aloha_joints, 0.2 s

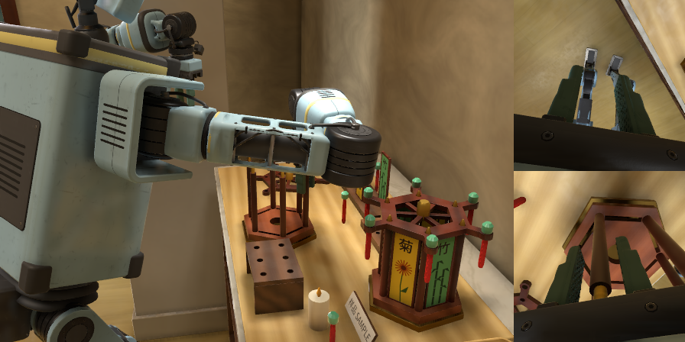R joints 95 60 -78 116 82 -92 140, 435 -289 158, -1 0 -100, -100 -9 1, 34. L joints 119 35 -80 110 -79 101 -103, 429 132 305, -1 0 -100, 0 -100 0, 34. Torso joints 451. Base. Camera -462 -937 683, 68 61 -40, 66 -75 -3
[2.074, 0.609, -1.404, 1.928, -1.372, 1.761, -1.792, 0.31, 1.664, 1.040, -1.360, 2.024, 1.434, -1.611, 2.449, 0.31, 0.451, 0.000, 0.000, 0.000]

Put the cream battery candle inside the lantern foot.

[2.074, 0.609, -1.404, 1.929, -1.372, 1.760, -1.792, 0.31, 1.678, 1.039, -1.350, 2.025, 1.453, -1.631, 2.449, 0.31, 0.451, 0.000, 0.000, 0.000]
